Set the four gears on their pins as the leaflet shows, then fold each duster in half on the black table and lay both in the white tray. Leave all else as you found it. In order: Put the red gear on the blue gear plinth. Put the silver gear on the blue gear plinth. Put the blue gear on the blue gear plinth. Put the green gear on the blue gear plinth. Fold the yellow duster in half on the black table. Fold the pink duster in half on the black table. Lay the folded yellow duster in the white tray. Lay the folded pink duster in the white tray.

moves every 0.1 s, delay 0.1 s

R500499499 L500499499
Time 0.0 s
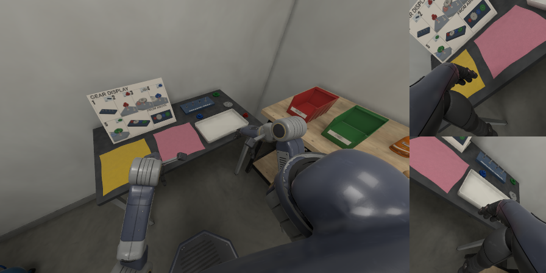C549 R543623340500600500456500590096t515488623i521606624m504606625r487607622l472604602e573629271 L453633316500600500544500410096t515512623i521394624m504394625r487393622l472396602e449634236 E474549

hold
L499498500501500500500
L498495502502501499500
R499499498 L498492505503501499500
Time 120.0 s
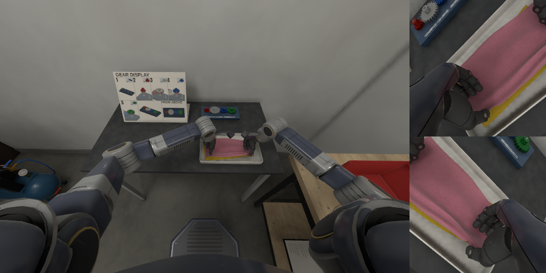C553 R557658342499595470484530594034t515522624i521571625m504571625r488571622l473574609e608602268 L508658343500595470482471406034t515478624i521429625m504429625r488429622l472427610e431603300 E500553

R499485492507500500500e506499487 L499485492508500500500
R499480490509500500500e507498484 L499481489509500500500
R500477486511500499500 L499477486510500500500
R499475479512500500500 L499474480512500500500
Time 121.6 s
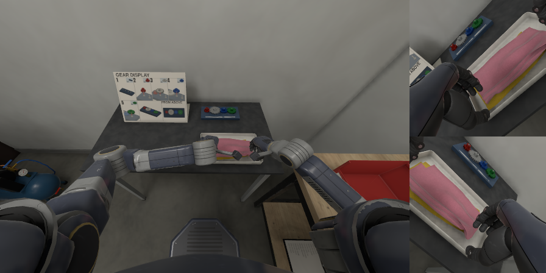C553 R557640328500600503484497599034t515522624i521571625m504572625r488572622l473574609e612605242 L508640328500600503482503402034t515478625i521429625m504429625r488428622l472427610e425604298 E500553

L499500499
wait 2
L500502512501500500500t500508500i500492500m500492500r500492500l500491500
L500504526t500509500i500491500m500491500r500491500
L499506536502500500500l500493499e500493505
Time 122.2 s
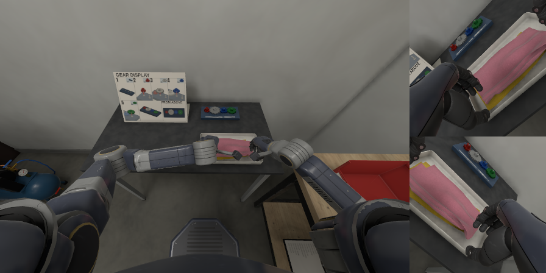C553 R557640328500600503484497599034t515522624i521571625m504572625r488572622l473574609e612605242 L508640332500600504482504402042t515482625i521424626m504425625r488424622l472422610e425603299 E500553

L499507542503500500500e501492506
L500507545503500500500l500499500e504492507
L500507546503500500500e507493507
R499499498 L500508546503500499500e509493507
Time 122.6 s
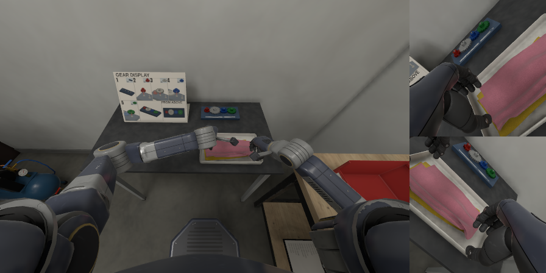C553 R557640328500600503484497599034t515522624i521571625m504572625r488572622l473574609e612605242 L508644351499600507482507402052t515487625i521420625m504420625r488420622l472417609e428599302 E500553

L500508545504500499500e511493507
L499510542e513494507
L499512539503500500500e515496506
L499516530e514499503
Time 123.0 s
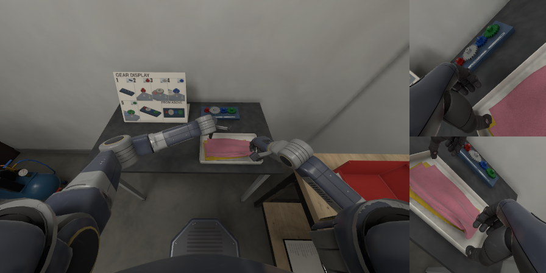C553 R557640327500600503484497599034t515522624i521571625m504572625r488572622l473574609e612605242 L508648371500599510482510402052t515487625i521420625m504420625r488420622l472417609e433597305 E500553

L499520520e511501501
L499521509501500499500
L499520501
L499517499
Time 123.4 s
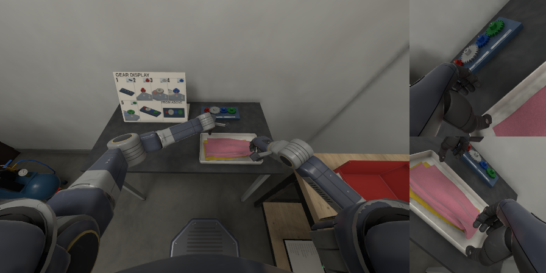C553 R557640327500600503484497599034t515522624i521571625m504572625r488572622l473574609e612605242 L508657379500599511482511402052t515487625i521420625m504420625r488420622l472417609e437598305 E500553

L499513499
L499510498
L499507499
L499503499
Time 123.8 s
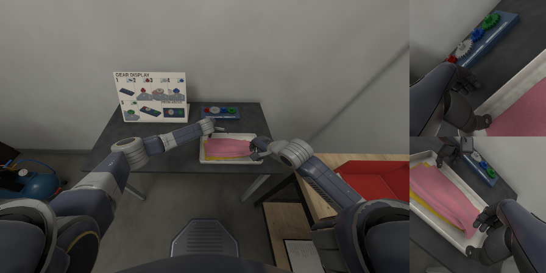C553 R557640327500600503484497599034t515522624i521571625m504572625r488572622l473574609e612605242 L508663379500599512482512402052t515487624i521420625m504420625r488420622l472417609e438600304 E500553

L498503499
L497503498
L496503495
L494502492
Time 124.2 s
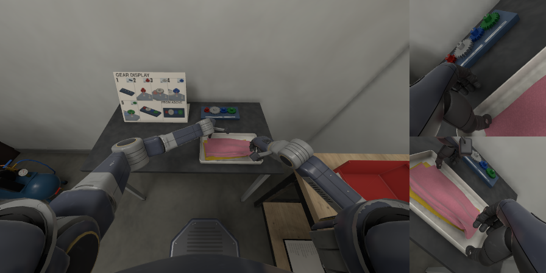C553 R557640328500600503484497599034t515522624i521571625m504572625r488572622l473574609e612605242 L508663379500599512482512402051t515486624i521420625m504420625r488420622l472417609e437601304 E500553

L493502490
L493502490t500503500
L493502490
L495502493t500504500
